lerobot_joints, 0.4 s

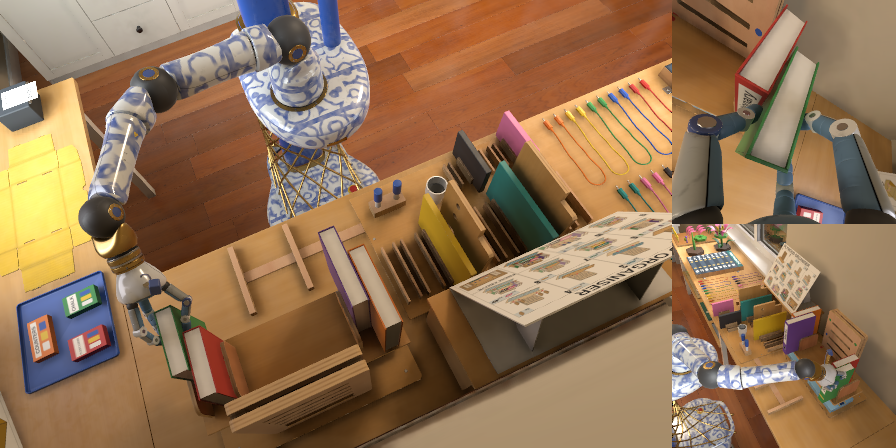R joints 84 78 91 63 120 -51 -119, 611 -467 282, 76 1 -65, 3 -100 2, 30, tips 0 -35 146, 13 10 143, -14 10 143. Torso joints 519. Base. Camera 929 -170 1129, -42 9 -90, 39 92 -9
{"j1.pos": 83.8, "j2.pos": 78.4, "j3.pos": 90.9, "j4.pos": 62.8, "j5.pos": 120.5, "j6.pos": -50.7, "j7.pos": -118.7, "grip.pos": 21, "thumb_x.pos": 0.0, "thumb_y.pos": -34.8, "thumb_z.pos": 146.0, "index_x.pos": 13.4, "index_y.pos": 10.5, "index_z.pos": 142.9, "middle_x.pos": -14.2, "middle_y.pos": 9.7, "middle_z.pos": 142.6, "t1.pos": 519.1, "forward.pos": 0.0, "left.pos": 0.0, "turn_left.pos": 0.0}

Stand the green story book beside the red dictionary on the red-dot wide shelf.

{"j1.pos": 84.7, "j2.pos": 79.5, "j3.pos": 91.0, "j4.pos": 64.2, "j5.pos": 120.2, "j6.pos": -48.9, "j7.pos": -119.0, "grip.pos": 11, "thumb_x.pos": 0.0, "thumb_y.pos": -6.9, "thumb_z.pos": 134.1, "index_x.pos": 15.1, "index_y.pos": -6.6, "index_z.pos": 138.6, "middle_x.pos": -15.5, "middle_y.pos": -6.2, "middle_z.pos": 139.0, "t1.pos": 519.3, "forward.pos": 0.0, "left.pos": -0.2, "turn_left.pos": 0.0}
